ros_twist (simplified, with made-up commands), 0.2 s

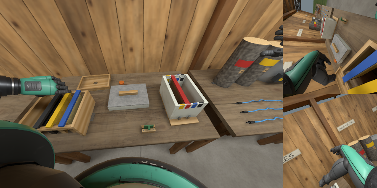R 446 -319 484, 65 74 -20, 75 -57 34, 96, tips 15 -12 123, 21 106 124, 4 106 125, -13 107 122, -28 104 102. L 323 436 257, 59 19 -78, -31 95 -1, 21, tips 15 -22 124, 15 -72 126, 7 -43 74, -10 -41 66, -21 -39 59. Base. Head 10 47. Camera 86 14 586, 65 12 -75, 17 -99 0

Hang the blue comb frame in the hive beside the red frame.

right_twist: {linear: {x: 0.000, y: 0.000, z: 0.000}, angular: {x: 0.00, y: 0.00, z: 0.00}}
right_gripper: {position: 0.096}
right_thumb: {thumb_x: 0.000, thumb_y: 0.000, thumb_z: 0.000}
right_index: {index_x: 0.000, index_y: 0.000, index_z: 0.000}
right_middle: {middle_x: 0.000, middle_y: 0.000, middle_z: 0.000}
right_ring: {ring_x: 0.000, ring_y: 0.000, ring_z: 0.000}
right_little: {little_x: 0.000, little_y: 0.000, little_z: 0.000}
left_twist: {linear: {x: -0.023, y: 0.059, z: -0.174}, angular: {x: 0.08, y: -0.22, z: -0.26}}
left_gripper: {position: 0.021}
left_thumb: {thumb_x: 0.000, thumb_y: 0.000, thumb_z: 0.000}
left_index: {index_x: 0.000, index_y: 0.000, index_z: 0.000}
left_middle: {middle_x: 0.000, middle_y: 0.000, middle_z: 0.000}
left_ring: {ring_x: 0.000, ring_y: 0.000, ring_z: 0.000}
left_little: {little_x: 0.000, little_y: 0.000, little_z: 0.000}
cmd_vel: {linear: {x: 0.000, y: 0.000}, angular: {z: 0.00}}
head: {pan: 0.00, tilt: 0.00}
